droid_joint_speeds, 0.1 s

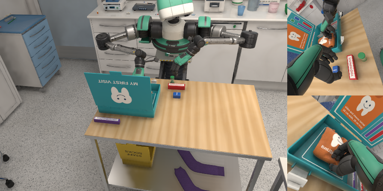R joints 92 63 -85 133 42 -75 75, 502 -154 847, 11 1 -99, 99 1 11, 17, tips 15 30 124, 21 63 125, 4 63 125, -13 63 122, -27 65 110. L joints 111 62 -84 129 101 -61 0, 412 74 938, -1 0 -100, -37 93 1, 37, tips 14 -21 124, 21 -73 125, 4 -73 125, -13 -74 122, -28 -76 109. Torso joints 156. Base. Camera 1669 159 1739, -76 -20 -62, -20 98 -6

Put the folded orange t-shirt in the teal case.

[0.04, -0.04, 0.04, -0.08, 0.20, -0.06, -0.10, 0.75, 0.000, -0.017, -0.001, 0.000, 0.019, -0.002, 0.000, 0.015, -0.001, 0.000, 0.015, 0.000, 0.002, 0.017, 0.000, 0.00, 0.00, 0.00, 0.00, 0.00, 0.00, 0.00, 0.61, 0.000, 0.000, 0.000, 0.000, 0.000, 0.000, 0.000, 0.000, 0.000, 0.000, 0.000, 0.000, 0.000, 0.000, 0.000, 0.000, 0.000, 0.000, 0.00]
